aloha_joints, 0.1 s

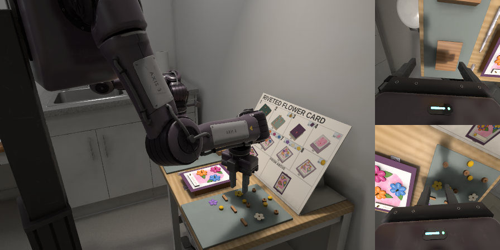R joints 7 22 -11 79 -69 -66 70, 423 -244 47, 1 0 -100, 12 -99 0, 36. L joints 26 17 -35 72 -82 -62 91, 457 124 87, 0 0 -100, -31 -95 0, 110. Torso joints 919. Base. Camera -127 -729 567, 55 75 -37, 79 -61 -6
[0.461, 0.294, -0.608, 1.258, -1.437, -1.086, 1.583, 1.00, 0.118, 0.379, -0.193, 1.378, -1.211, -1.152, 1.224, 0.33, 0.919, 0.000, 0.000, 0.000]

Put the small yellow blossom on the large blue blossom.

[0.461, 0.294, -0.608, 1.258, -1.437, -1.086, 1.583, 1.00, 0.121, 0.392, -0.235, 1.347, -1.132, -1.120, 1.177, 0.33, 0.919, 0.000, 0.000, 0.000]
